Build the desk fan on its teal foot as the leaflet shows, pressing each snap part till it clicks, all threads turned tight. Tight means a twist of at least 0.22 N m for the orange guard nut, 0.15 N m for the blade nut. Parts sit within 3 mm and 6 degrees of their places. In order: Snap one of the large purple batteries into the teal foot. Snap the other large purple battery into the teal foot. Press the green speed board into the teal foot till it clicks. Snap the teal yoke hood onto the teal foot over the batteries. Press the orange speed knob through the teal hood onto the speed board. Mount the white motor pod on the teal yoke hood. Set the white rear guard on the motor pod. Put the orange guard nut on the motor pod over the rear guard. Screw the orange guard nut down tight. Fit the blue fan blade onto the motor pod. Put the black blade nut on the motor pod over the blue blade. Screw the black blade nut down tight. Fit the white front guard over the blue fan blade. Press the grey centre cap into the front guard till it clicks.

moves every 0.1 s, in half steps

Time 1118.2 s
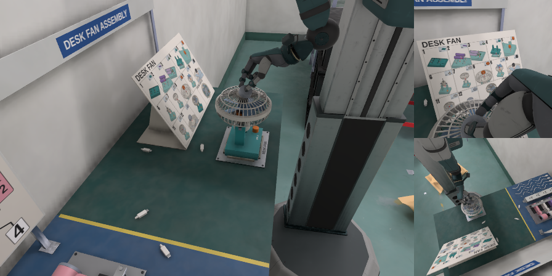C539 R521593429445577469452501588006t520532625i515562626m506544575e535472433

R501530504t480504497
Rt479504497
R499528508t477504497i500495499
hold
R499522508t476504496i501494498
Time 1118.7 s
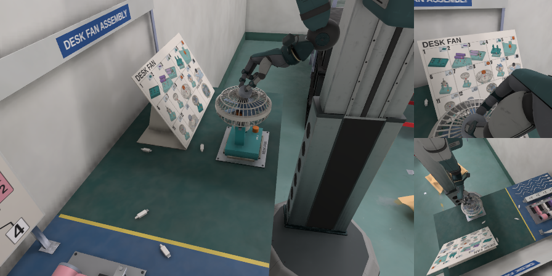C539 R521593429444577469452501588005t520533624i515563626m506544575e535473433

R499510508t475504496i501493498
R500506510t475504496
Rt476504496
Ri501494499
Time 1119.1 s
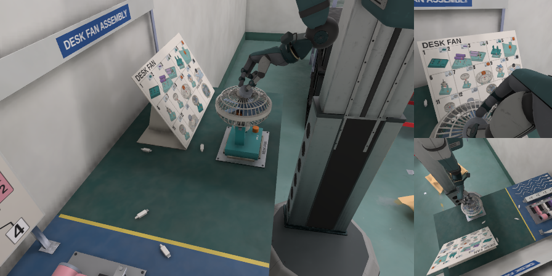C539 R521592429445577469452501588006t515531625i516560625m506544575e535471433

Rt479506496i500495499
Rt480506495i500496499
Rt481507495i500497499
R504516505t482507495
R504520505t482508496
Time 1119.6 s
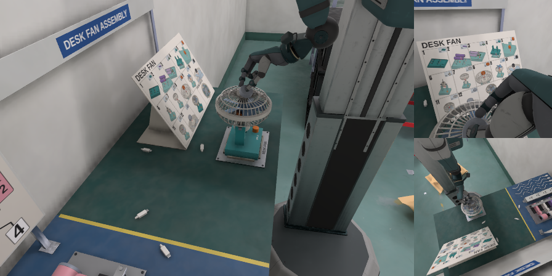C539 R521592429445577469452501588006t515530625i516559625m506544575e535471433

R504524505t483508496i500498499
R504528505
R502532506t482508496
R501536507
